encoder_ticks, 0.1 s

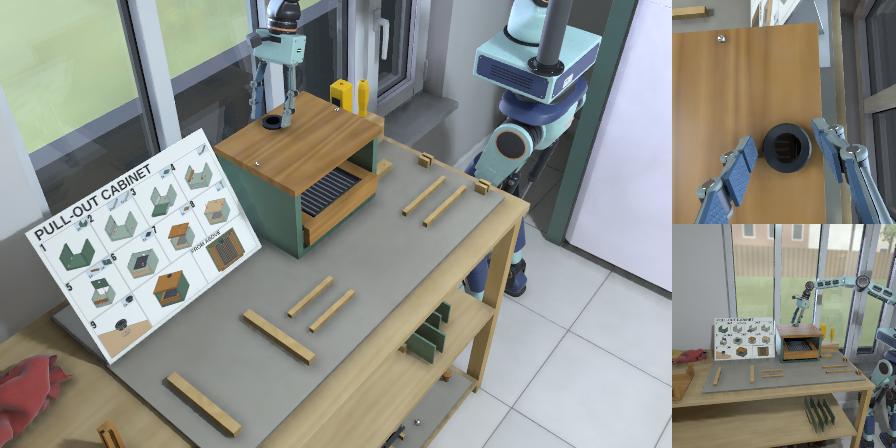R joints -54 62 30 43 -14 62 -34, 298 710 248, -9 36 -93, 97 24 -1, 65. Torso joints 423. Base. Camera -657 1606 1119, 48 -56 -68, -76 -65 0
1437,2754,2388,2535,1888,2748,1659,65,423,0,0,2048

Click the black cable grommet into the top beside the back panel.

1438,2750,2388,2539,1888,2748,1660,65,423,0,0,2048
